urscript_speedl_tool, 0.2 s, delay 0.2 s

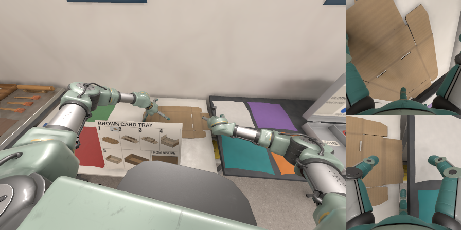R 269 628 463, 19 73 66, 89 15 -43, 116, tips 0 -66 147, 57 33 147, -57 33 147. L -121 665 566, 21 92 34, -1 -35 94, 142, tips 0 109 127, 95 -55 129, -95 -55 129. Base. Head 12 50. Camera 1505, 0 77 64, 100 0 0

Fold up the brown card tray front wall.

speedl(in_tool([0.000, 0.000, 0.000, 0.00, 0.00, 0.00]), a=5) # right
rq_move(46) # right
set_thumb([0.000, 0.000, 0.000]) # right
set_index([0.000, 0.000, 0.000]) # right
set_middle([0.000, 0.000, 0.000]) # right
speedl(in_tool([0.000, -0.001, 0.002, 0.00, 0.00, 0.00]), a=5) # left
rq_move(0) # left
set_thumb([0.000, 0.000, 0.000]) # left
set_index([0.000, 0.000, 0.000]) # left
set_middle([0.000, 0.000, 0.000]) # left
set_base([0.000, 0.000, 0.00])
set_head([0.00, 0.00])
